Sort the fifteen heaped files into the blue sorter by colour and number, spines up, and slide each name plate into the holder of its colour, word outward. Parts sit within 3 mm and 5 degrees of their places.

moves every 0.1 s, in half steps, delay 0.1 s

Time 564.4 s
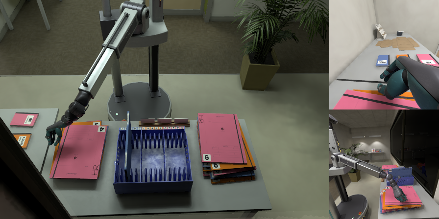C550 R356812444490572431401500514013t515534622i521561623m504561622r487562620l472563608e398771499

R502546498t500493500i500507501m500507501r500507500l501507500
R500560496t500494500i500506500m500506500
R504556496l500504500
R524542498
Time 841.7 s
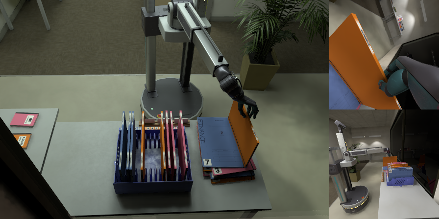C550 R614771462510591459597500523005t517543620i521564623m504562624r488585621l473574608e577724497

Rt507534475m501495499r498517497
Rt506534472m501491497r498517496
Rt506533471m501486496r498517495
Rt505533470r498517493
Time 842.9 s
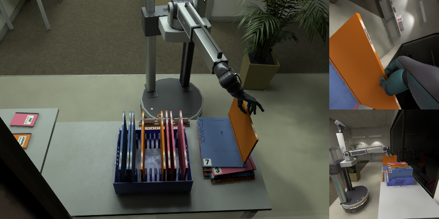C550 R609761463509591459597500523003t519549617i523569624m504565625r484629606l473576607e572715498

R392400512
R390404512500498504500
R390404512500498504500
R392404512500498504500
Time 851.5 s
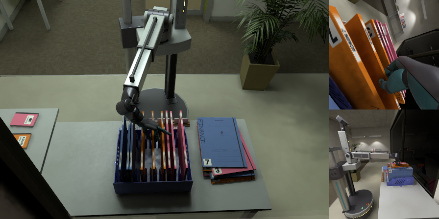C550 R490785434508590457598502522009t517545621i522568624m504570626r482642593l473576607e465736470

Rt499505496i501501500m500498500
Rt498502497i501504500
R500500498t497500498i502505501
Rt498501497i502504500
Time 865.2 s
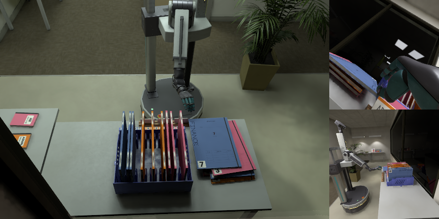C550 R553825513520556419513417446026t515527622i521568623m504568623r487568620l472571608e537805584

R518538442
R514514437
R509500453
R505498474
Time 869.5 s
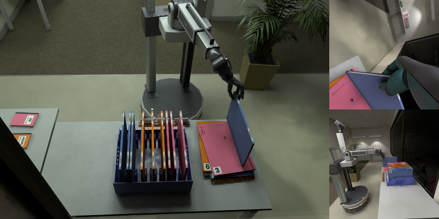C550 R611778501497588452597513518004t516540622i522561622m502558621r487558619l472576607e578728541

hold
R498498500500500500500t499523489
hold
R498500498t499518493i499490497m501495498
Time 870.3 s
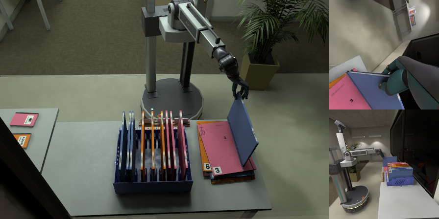C550 R613778502494588452597516518007t517539623i523563623m502560620r487559619l472576607e581728541

Rt499499499i500501500m500501500
Rt499497499i500503500m500503500r500504500l500504499
Rt500496499i500504500m500504500r500504500
Rt500496500m500503500r500504500l500502500
Rt500496500m500501501l500499500
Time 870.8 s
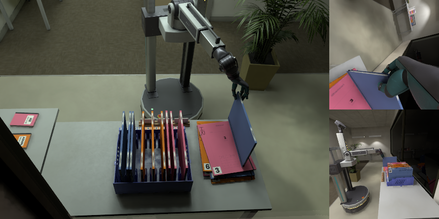C550 R613778502494588452597516518014t516536622i523567623m502563621r487563619l472580607e581728541

R499500494t499495500i499500500m501501501l500498500
R495496465502498496500m501501502r500501500l500497500
R493492433505498492500i499499500
R491490407505496490500m501500501l500498501
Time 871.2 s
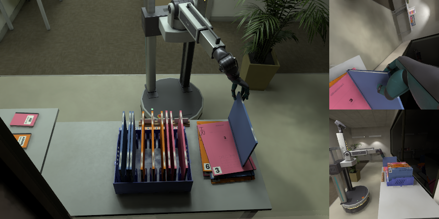C550 R613778497496588453597514519020t516531622i522567623m503565622r487565619l472578607e580727533

R490490397505496488500i499498500
R491490393505496486500l500497501
R490490397505496488500l501496500
R492490405505498490500
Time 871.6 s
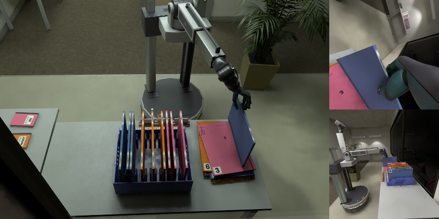C550 R611776476505590457597505522020t516530622i521566623m504565623r487565619l472575608e576727509

R492492421503498490500l500497500
R497494453m500501500l500497500
R497498486l500497500
Rl500497500
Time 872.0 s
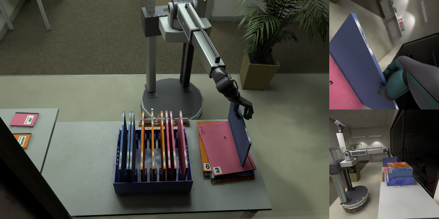C550 R610774463510591459597500524020t515530622i521565623m504565623r487565619l472571608e574727497

R498500502500500500500l500497500
hold
Rt500507500i500493499m500495500r500508500l501504500
Rt504528491r501514501
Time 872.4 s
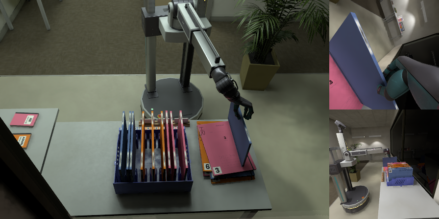C550 R610774463510591459597500524020t515530622i521565623m504565623r487565619l472568608e573727498

Ri500493499r501517502
Rt505525488i500493499m500498500r501517501l500504500
Rt507532478i501491498r499517499
Rt507534475i501488498m500495499r498517498l499503500
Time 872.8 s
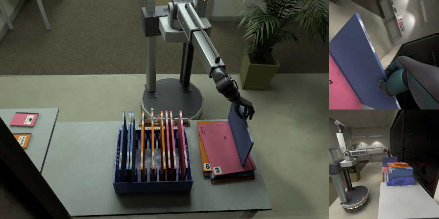C550 R610774463510591459597500524005t517544620i521565623m504563624r488585621l473574608e573727498

Rt506534473m501493498r498517497
Rt505534471i500488498m501489497r498517495
Ri499487497m501486494r499517494
Rm501484492r499516493
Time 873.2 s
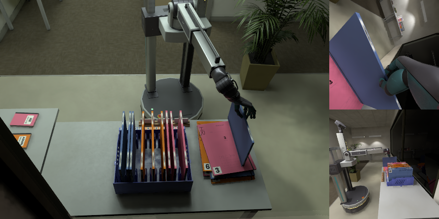C550 R610774463510591459597500524003t519547618i523568624m504564625r486607617l472576608e573727498

Rt505532472i498485497r499516492
hold
hold
hold
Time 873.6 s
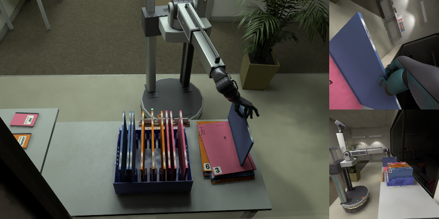C550 R610774463510591459597500524003t520549617i523569624m505565624r484624608l472576607e573727498

hold
R498498500
R498496500
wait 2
R492468501
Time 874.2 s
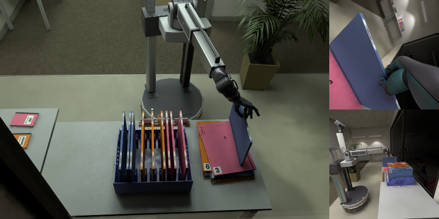C550 R610774463510591459597500524003t520549617i523569624m505564624r484625608l472576607e573727498

R478436504
R447412507
R420404512
R404402512500500502500
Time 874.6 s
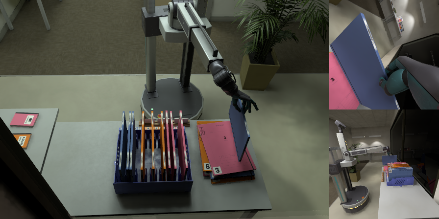C550 R601759464510591459597500524003t520549617i523569624m505564623r484625608l472576607e565713499

R402402512
R402402512
R402402512
R400406510500498502500
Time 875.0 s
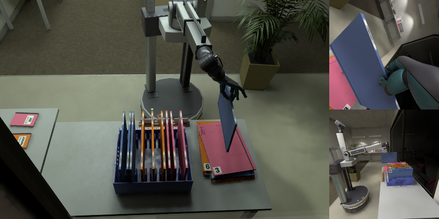C550 R581738467509590458597501524003t520549617i523569624m506564624r484625608l472576607e548695502

R398408512
R390422513502500502500
R382436514502500502500
R374458513
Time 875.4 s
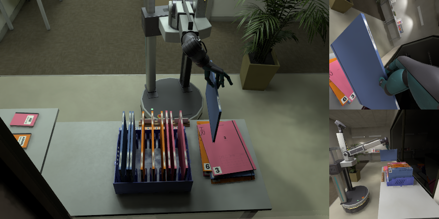C550 R558722470509591458597502525003t521549617i523569624m506564623r484625608l472576607e529681505

R368474515500500502500
R364490514
R364496516502498504500
R364500516
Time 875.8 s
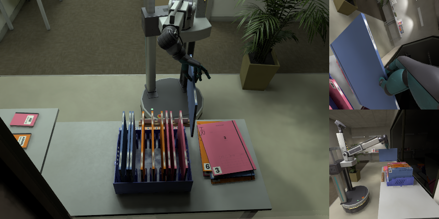C550 R530719474508590458597503525003t521549617i523569624m506564623r484625608l472576607e505678508

R368500515
R386500513500500502500
R413500509
R451500505
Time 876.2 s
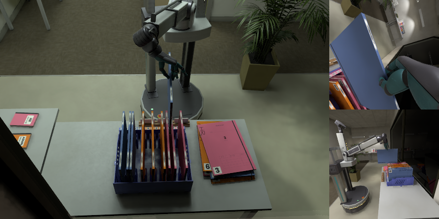C550 R506719477507590458597504526003t521549617i523569624m506564623r484625608l472576607e485677510

R482500502
hold
hold
hold
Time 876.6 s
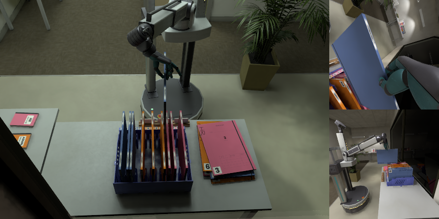C550 R504719477507591458597505526003t521549617i523569624m506564623r484625608l472576607e482677510

hold
R502498498
R502500498
hold
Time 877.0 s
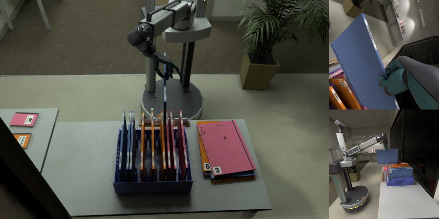C550 R504719477507591458597505526003t521549617i523569624m506564623r484625608l472576607e483677510

R502498500
hold
hold
B501498500
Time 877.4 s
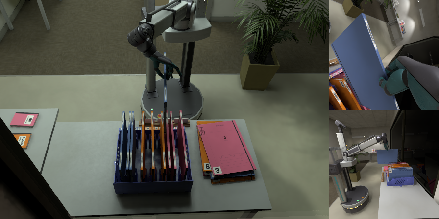C550 R504719477507591458597505526003t521549617i523569624m506564623r484625608l472576607e483677510

B504490500
B509479500
B514468500
B519459500
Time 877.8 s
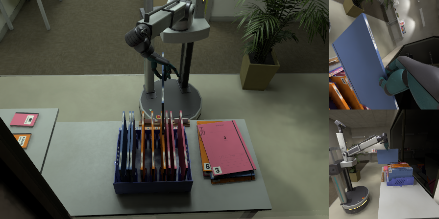C550 R498719473507591458597505526003t521549617i523569624m506564623r484625608l472576607e476677505

B522451500
B525445499
B527440499
B528438500
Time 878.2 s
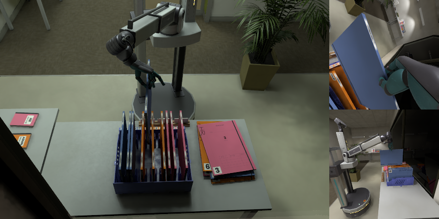C550 R478719457507591458597505525003t521549617i523569624m506564623r484625608l472576607e456677490

B528439500
B527441500
B524445500
B521452500
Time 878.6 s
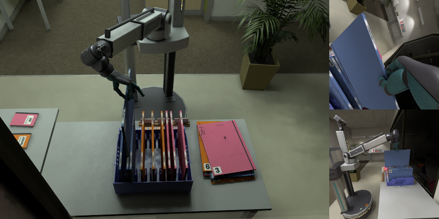C550 R456719440507591458597505526003t521549617i523569624m506564623r484625608l472576607e435677474

B518461499
B514471499
B508481500
hold
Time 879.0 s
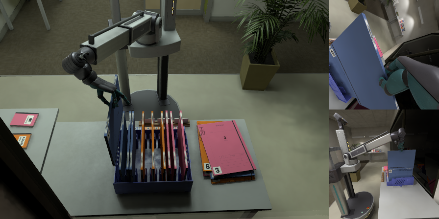C550 R445719431507591458597505525003t521549617i523569624m506564623r484625608l472576607e424677465

hold
hold
hold
hold
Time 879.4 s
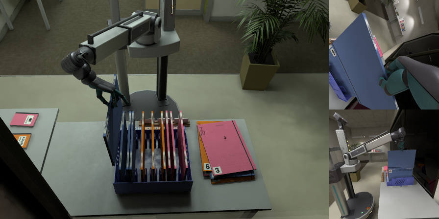C550 R445719432507591458597505525003t521549617i523569624m506564623r484625608l472576607e423677465

hold
hold
hold
hold
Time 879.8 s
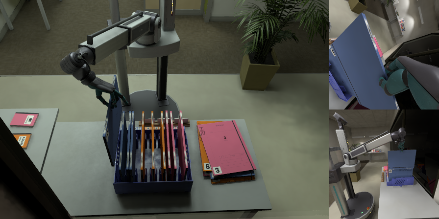C550 R444719432507591458597505525003t521549617i523569624m506564623r484625608l472576607e423677465

hold
hold
R498496504500496502500
R497496506497492506500
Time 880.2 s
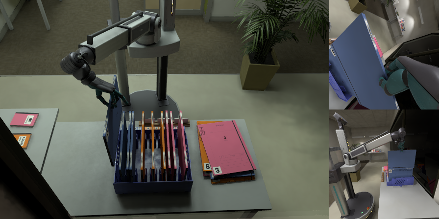C550 R444719432507591458596505526003t521549617i523569624m506564623r484625608l472576607e423677465

R497496506498492504500
R500498502500496502500
hold
R502504500
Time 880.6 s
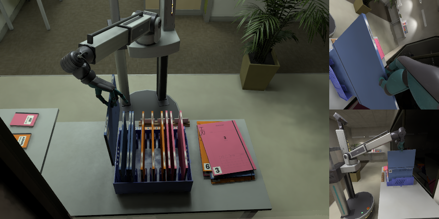C550 R444719433506590457595508530003t521549617i523569624m506564623r484625608l472576607e423677465

R502530500
R502562502
R504584502
R504594502
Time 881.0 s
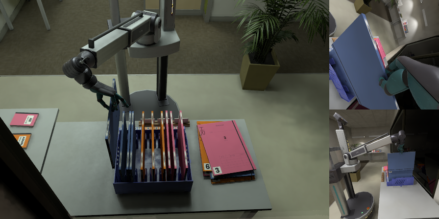C550 R444730433506590458595508530003t521549617i523569624m506564623r484625608l472576607e424687466

R504594502
R504594502
R502580500
R502566500
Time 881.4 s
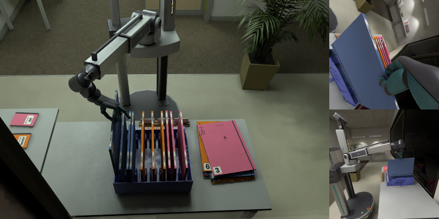C550 R445750433506590457595507530003t521549617i523569624m506564623r484625608l472576607e424704466

R500552496
R501544490
R502540484
R502540482
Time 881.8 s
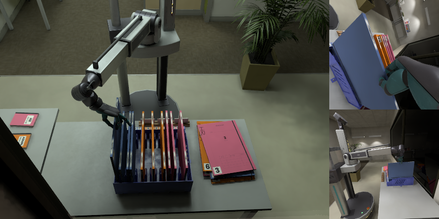C550 R445761431506590458595508530003t521549617i523569624m506564623r484625608l472576607e424713465

R501546488
R500554496
R500560504
R501566510
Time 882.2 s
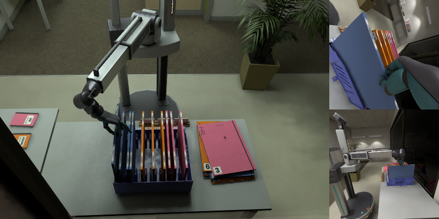C550 R445772430506590458595508530003t521549617i523569624m506564623r484625608l472576607e424723463

R501560508
R502548504
R500526502
hold
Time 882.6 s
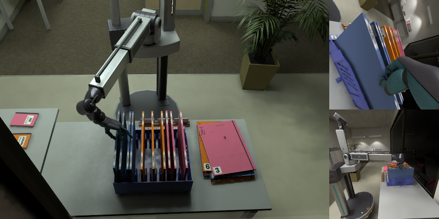C550 R445783431506590458595508530003t521549617i523569624m506564623r484625608l472576607e425733464

hold
hold
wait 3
R500496498
hold
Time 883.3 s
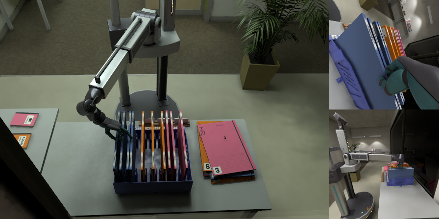C550 R445783431506590457595508530003t521549617i523569624m506564623r484625608l472576607e424732464

hold
hold
Rt497483507i497500500m497500499r498514488
Rt495471509
Rt494463508m496501498r498513488
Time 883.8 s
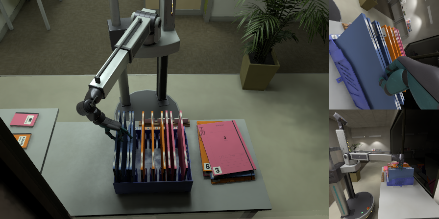C550 R445783431506590457595508530007t520544620i521569624m504563623r483632602l472576607e424732464

R500502500t497479504m499501500r499506493
R500502500t501507499m501500501
Rt502520497m502500501
Rt502520497
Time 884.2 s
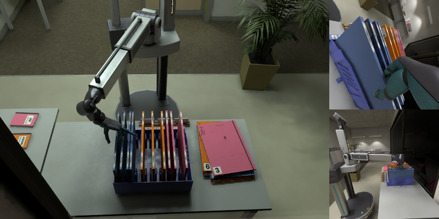C550 R445783431506590458595508530028t517523626i520569624m503564623r482642593l472576607e424732464

Rt501511497m501500500
Rt501505498
hold
Rt500501500
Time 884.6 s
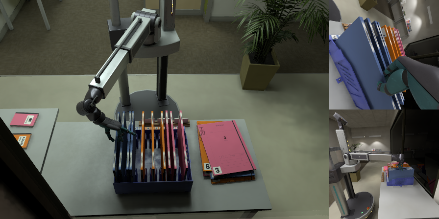C550 R445783431506590458595508530013t518539622i520569624m504564623r482642593l472576607e424732464

hold
R502494498t497495500i501493499m500498500r503486514l500498500
R504466500t497496499m500499500r505458527l500494500
R508436501t498503497i501490498m500498499r505457524l500491500
R528424503498498498500t500512494i500490498m500497498r503466513l500490500
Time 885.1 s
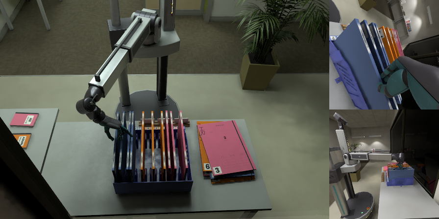C550 R446776431506590457595508530011t516536621i521562622m504562623r486608617l472570608e425727465

R554430503t502519491i499488497m500494498r501481503
R588460505498496496500t499492502i500503501m500500501r500498500l501498500
R616486505497494494500t499493503i500503501m500501501r500499500l501499500
R632500507495492493500t499488505i501504501m500503502r500485501
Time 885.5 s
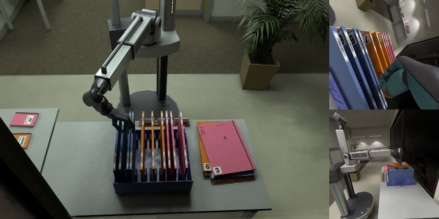C550 R463766432510589456595506532005t515540620i521559622m504560622r487595619l473565608e439719466

R634502509497492494500r500469500l500499500
R634502509497492494500
R632500509497492492500i500501500
R632500509495494491500r500493499
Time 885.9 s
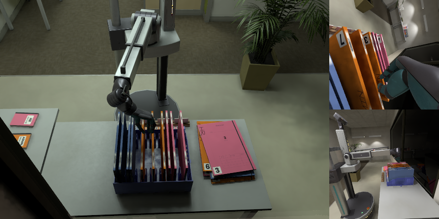C550 R491766434516588454593503537012t515534622i521561622m504562623r487565620l473564608e461721468

R634502509495494491500
R632502509497492492500
R632500509497492492500
R630500507495492493500
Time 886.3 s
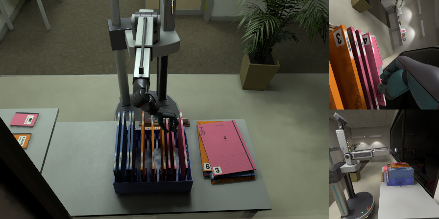C550 R519766436522585453591499542012t515534622i521561622m504562623r487562619l473564608e483722469

R632502507495492491500
R632510509497492492500
R630520509497494492500
R626534506495494493500
